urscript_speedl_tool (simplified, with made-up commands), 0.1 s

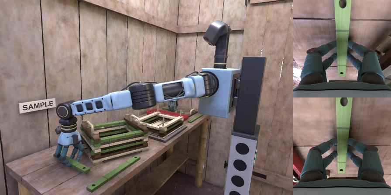R 258 419 1660, 0 100 0, 57 0 82, 20, tips 19 -17 131, 19 20 131, -19 18 131, -19 -19 130. L -304 417 713, 0 100 0, 56 0 83, 20, tips 19 18 130, 19 -18 130, -19 -18 131, -19 18 131. Base. Camera 437, 1 19 98, 100 -4 0

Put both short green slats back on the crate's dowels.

right: speedl(in_tool([-0.040, -0.086, -0.096, 0.00, 0.00, 0.00]), a=5)
right: rq_move(242)
right: set_thumb([0.000, 0.000, 0.000])
right: set_index([0.000, 0.000, 0.000])
right: set_middle([0.000, 0.000, 0.000])
right: set_ring([0.000, 0.000, 0.000])
left: speedl(in_tool([-0.003, 0.000, -0.216, 0.00, 0.00, 0.00]), a=5)
left: rq_move(243)
left: set_thumb([0.000, 0.000, 0.000])
left: set_index([0.000, 0.000, 0.000])
left: set_middle([0.000, 0.000, 0.000])
left: set_ring([0.000, 0.000, 0.000])
set_base([0.000, 0.000, 0.00])
